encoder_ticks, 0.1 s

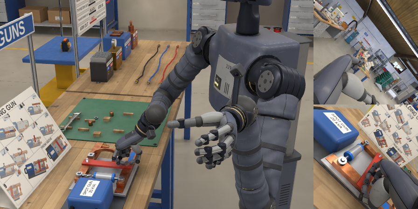R joints 22 32 -57 124 -1 -98 76, 422 -131 55, 0 0 -100, 96 -29 0, 8, tips 18 30 107, 18 62 109, 7 45 63, -10 43 56, -22 42 51. L joints 20 21 31 141 -6 -74 94, 462 489 501, 100 7 4, 8 -99 -11, 96, tips 15 12 123, 21 -106 124, 4 -106 125, -13 -107 122, -28 -104 102. Torso joints 775. Base. Camera 737 1124 872, -30 -86 -41, -95 33 -1
2293,2417,1398,3459,2040,931,2913,8,18,30,107,18,62,109,7,45,63,-10,43,56,-22,42,51,2280,2288,2396,3648,1980,1204,3117,96,15,12,123,21,-106,124,4,-106,125,-13,-107,122,-28,-104,102,775,0,0,2048

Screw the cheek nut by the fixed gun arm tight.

2293,2417,1398,3459,2040,930,2912,15,17,24,107,17,70,108,7,44,65,-10,42,58,-21,41,52,2280,2288,2396,3648,1980,1203,3117,96,15,12,123,21,-106,124,4,-106,125,-13,-107,122,-28,-104,102,775,0,0,2048
